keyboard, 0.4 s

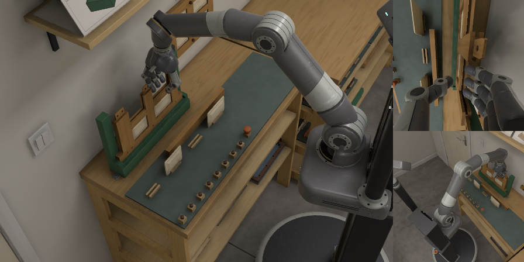R -184 1279 1366, -9 99 5, -83 -10 55, 24, tips 0 -24 176, 30 22 178, 0 23 178, -30 23 178. Base. Camera 1505, -4 75 66, 100 5 0

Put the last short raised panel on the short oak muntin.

> d53 r31 s53 x4 thumb 0 -2 1 index 0 -1 1 middle 0 0 1 ring 0 -1 0
